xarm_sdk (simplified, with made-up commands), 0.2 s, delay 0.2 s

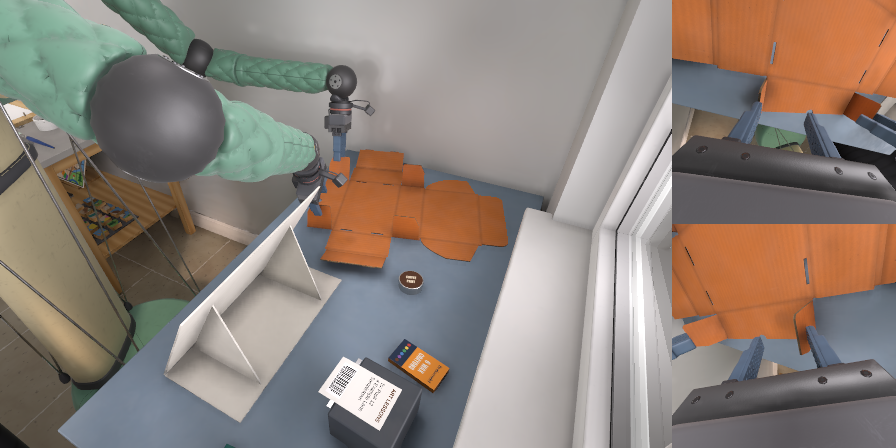R 662 25 76, 16 36 -92, -23 -89 -39, 60. L 723 225 95, -7 -33 -94, -24 -91 34, 60. Base. Camera 695 -822 700, 1 77 -64, 100 -4 -4
right.set_servo_cartesian([662.2, 24.8, 76.2, -156.9, -3.4, -15.8])
right.set_gripper_position(462)
left.set_servo_cartesian([723.2, 224.7, 94.5, 160.1, -0.8, -14.3])
left.set_gripper_position(463)
base.move(0.0, 0.0, 0.0)

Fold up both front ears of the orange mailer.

right.set_servo_cartesian([663.2, 25.2, 75.0, -156.9, -3.3, -15.8])
left.set_servo_cartesian([720.8, 222.1, 82.8, 160.0, -0.3, -14.3])
base.move(-0.1, -0.1, 0.0)
